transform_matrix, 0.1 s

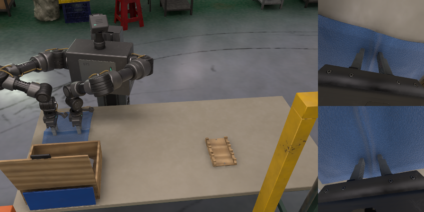R 359 -223 15, 0 0 -100, 97 23 0, 36. L 327 -87 16, 0 -1 -100, 97 23 0, 35. Base. Camera 1569 519 1259, -77 -9 -63, -12 99 1
right matrix: -0.226 0.974 -0.002 0.359 0.974 0.226 0.003 -0.223 0.003 -0.001 -1.000 0.015; gripper: 0.036
left matrix: -0.226 0.974 0.000 0.327 0.974 0.226 -0.005 -0.087 -0.005 -0.001 -1.000 0.016; gripper: 0.035
base: 0.000 0.000 0.000

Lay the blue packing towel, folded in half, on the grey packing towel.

right matrix: -0.226 0.974 -0.002 0.359 0.974 0.226 0.003 -0.224 0.003 -0.001 -1.000 0.013; gripper: 0.033
left matrix: -0.225 0.974 -0.004 0.327 0.974 0.225 -0.004 -0.087 -0.003 -0.005 -1.000 0.013
